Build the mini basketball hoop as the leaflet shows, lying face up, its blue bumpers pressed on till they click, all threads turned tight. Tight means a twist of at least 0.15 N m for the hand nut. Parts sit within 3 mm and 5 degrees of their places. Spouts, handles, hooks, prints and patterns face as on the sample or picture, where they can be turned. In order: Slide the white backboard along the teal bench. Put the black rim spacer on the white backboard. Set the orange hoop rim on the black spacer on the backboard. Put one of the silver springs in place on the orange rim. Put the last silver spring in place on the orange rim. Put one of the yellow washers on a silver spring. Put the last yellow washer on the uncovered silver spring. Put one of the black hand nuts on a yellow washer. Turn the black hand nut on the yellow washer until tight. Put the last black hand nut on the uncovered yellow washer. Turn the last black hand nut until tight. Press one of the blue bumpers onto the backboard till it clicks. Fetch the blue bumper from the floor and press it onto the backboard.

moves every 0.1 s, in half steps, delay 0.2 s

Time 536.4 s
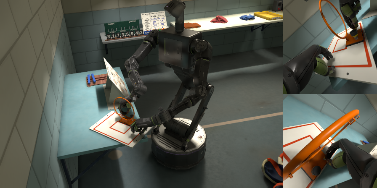C530 R456735599491600497404492525013t510534623i524562625m507561624r490542556l478541551e471677669 L478744554460591504591541491029t515474624i524431625m506430625r490460566l478461559e579698590

Rt499498500i501501500m500503500r501499501
Rt499496500i500503500m501505500 Lt499514502
R500496500t501492500i500506500m500508500r500499502l500500501
Rt505492500i499507499m500507500r499500503l500500502
Rt505494501i499503500m500503501r499499503l501499505
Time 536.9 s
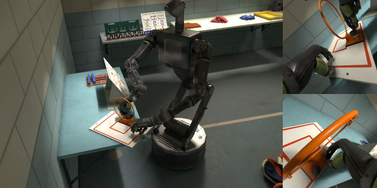C530 R456735599491600497404492525018t508531624i525564626m507564625r491541557l478541552e470677669 L478744554460591504591541491029t515475624i524431625m506430625r490460566l478461559e579698590

Rt505498501
Rm500499500r500500502l500500503 Lt500514501
Rr500500502l500500502
R500492502500498500500r500500502l500500502 L505508505
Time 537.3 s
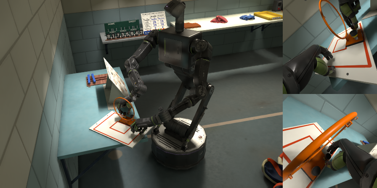C530 R456734599491600497404492525031t514524625i524569626m507569625r490540561l479540557e471677668 L478744554460591504591541491029t515475624i524431625m506430625r490460566l478461559e579698590

R500478502500494500500r500500502 L505488505t500514502
R500466512500488500500r500500502 L508462510500502500500
R502462535500478500500r500500502l500499501 L517432519500504500500t500507501
R495458552500470500500r500500502 L529420534498506500500t500493499
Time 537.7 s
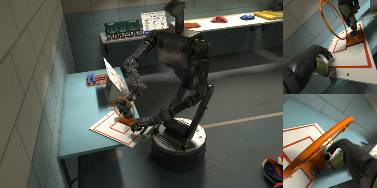C530 R455731599491600497402492521030t514524625i524569626m507569625r490540564l478540559e468675670 L479741554460592504591540491041t515487626i524431625m506430625r490460566l478461559e581698589

R480452553498466502500 L549436553494508497500t500489499
R462446540497468504500e442466563 L565454566493510495500t500490499
R444438516497474506500e453454547 L573460570493512495500t500494499
R434434496497478506500 L573462568492514497500
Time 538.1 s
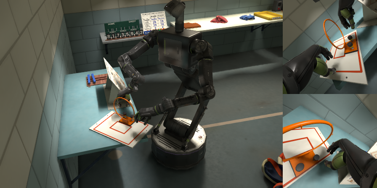C530 R451721609490599493401490498030t514524625i524569626m507569625r490540566l478539560e454671685 L489727564462593503591538484033t515479625i524431625m506430625r490460566l478461559e597697586

R427430489497480508500 L573462568492514497500
R426430491495482507500 L571462568495512495500
R426428491495482507500 L571460568495512495500
R426430491495482507500 L571460568492512497500
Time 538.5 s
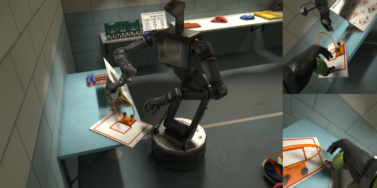C530 R436706607487599489403485483030t514524625i524569626m507569625r490540566l478539560e448662692 L504719578465594501590534474030t515476624i524431625m506430625r490460566l478461559e614693586

R428432491495482507500e484462522 L569462567492512497500
R436438493495484507500e486464520 L561466560495512495500
R450452495497488506500 L548474547495510495500
R468468496497492504500 L533482532496506497500
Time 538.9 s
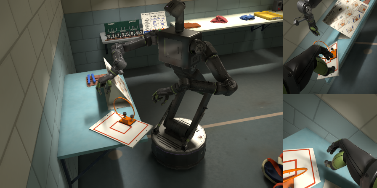C530 R422694605484598484406480472030t514524625i524569626m507569625r490540566l478539560e445656696 L517712591467594499589530465030t515476624i524431625m506430625r490460566l478461559e625688586

R486484498 L516490515
hold
hold
hold
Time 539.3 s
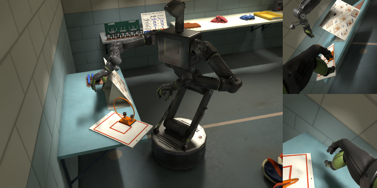C530 R416688604483597482408478467030t514524625i524569626m507569625r490540566l478539560e443652698 L523709596469595498588528462030t515476624i524431625m506430625r490460566l478461559e632683586

hold
hold
R503498505
hold
hold
